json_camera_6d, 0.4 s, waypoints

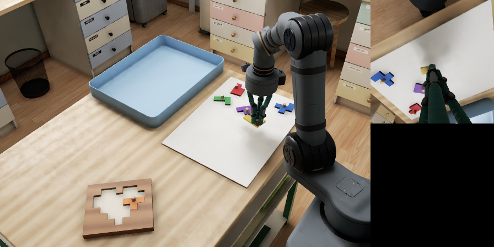R 244 -14 1286, 5 73 68, -34 65 -68, 10. Camera 957, -5 -73 -68
{"arm": {"position": [0.244, -0.014, 1.286], "rotation": [0.939, 0.199, -0.281, -0.341, 0.652, -0.678], "gripper": 0.010}}

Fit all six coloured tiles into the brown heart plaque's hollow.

{"arm": {"position": [0.145, 0.019, 1.248], "rotation": [0.990, -0.121, 0.070, 0.134, 0.668, -0.732], "gripper": 0.006}}
